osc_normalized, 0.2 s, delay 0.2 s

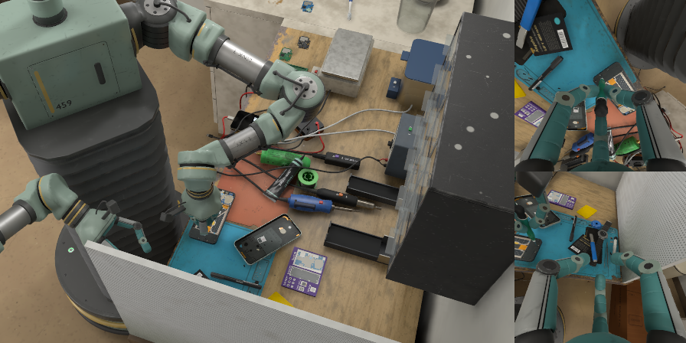R 411 -30 141, 71 50 -50, 49 -86 -15, 36, tips 0 -26 146, 23 13 147, -22 12 146. L 378 147 96, 0 0 -100, -81 -59 0, 7, tips 0 14 146, 10 -5 147, -8 -3 146. Base. Camera 1015 -79 1259, -50 29 -82, 48 87 1

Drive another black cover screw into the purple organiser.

[0.000, 0.000, 0.000, 0.000, 0.000, 0.000, 0.50, 0.000, 0.000, 0.000, 0.000, 0.000, 0.000, 0.000, 0.000, 0.000, 0.001, -0.012, 0.007, -0.001, 0.000, -0.608, 0.76, 0.000, 0.000, 0.000, 0.000, 0.000, 0.000, 0.000, 0.000, 0.000, 0.000, 0.000, 0.000]
